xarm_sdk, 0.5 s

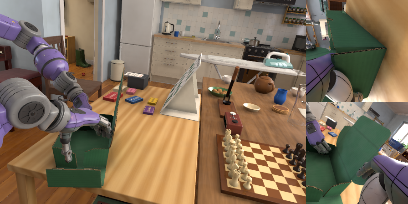R 494 -199 909, 18 18 -97, 76 59 26, 92, tips 15 -6 124, 21 100 125, 4 103 125, -12 104 122. L 567 82 811, 80 -6 -60, 14 99 8, 5, tips 12 -36 123, 21 -57 124, 4 -56 124, -13 -56 122. Base. Camera 472 -700 1230, 33 87 -36, 94 -32 11
right.set_servo_cartesian([493.5, -199.1, 908.5, 165.2, -1.9, 128.3])
right.set_gripper_position(815)
right.move_thumb(15.3, -5.5, 123.9)
right.move_index(21.1, 99.6, 125.3)
right.move_middle(3.8, 103.4, 125.2)
right.move_ring(-12.5, 103.9, 121.8)
left.set_servo_cartesian([566.6, 81.9, 811.4, 172.8, 52.7, 166.4])
left.set_gripper_position(47)
left.move_thumb(12.5, -36.3, 123.0)
left.move_index(20.6, -56.9, 123.6)
left.move_middle(3.7, -56.4, 124.1)
left.move_ring(-12.6, -56.1, 121.7)
base.move(0.0, 0.0, 0.0)

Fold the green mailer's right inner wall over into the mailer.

right.set_servo_cartesian([479.4, -231.7, 885.0, 156.2, -10.6, 101.5])
right.set_gripper_position(479)
right.move_thumb(15.3, 13.2, 124.1)
right.move_index(21.1, 81.2, 125.4)
right.move_middle(3.8, 80.1, 125.2)
right.move_ring(-12.5, 81.3, 121.8)
left.set_servo_cartesian([568.0, 82.9, 806.5, 173.0, 53.6, 166.6])
left.set_gripper_position(3)
left.move_thumb(14.9, -47.5, 119.1)
left.move_index(20.5, -54.5, 123.0)
left.move_middle(4.7, -52.8, 122.4)
left.move_ring(-12.3, -54.2, 120.9)
base.move(0.0, 0.1, 0.0)
